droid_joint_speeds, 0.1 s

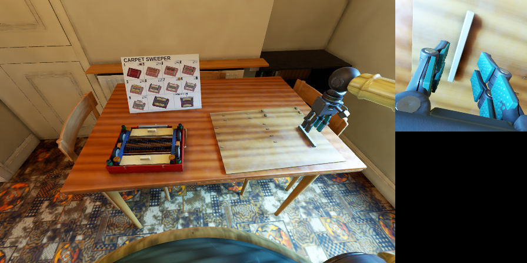R joints 154 81 22 105 -84 -83 22, 608 -622 857, 1 0 -100, 7 100 0, 45. Torso joints 523. Base. Head -8 44. Camera 131 -19 1376, 71 -10 -70, -15 -99 0

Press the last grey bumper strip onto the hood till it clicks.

[-0.01, 0.03, -0.01, -0.04, 0.00, 0.01, -0.05, 0.60, 0.000, 0.000, 0.000, 0.00, 0.00, 0.00]
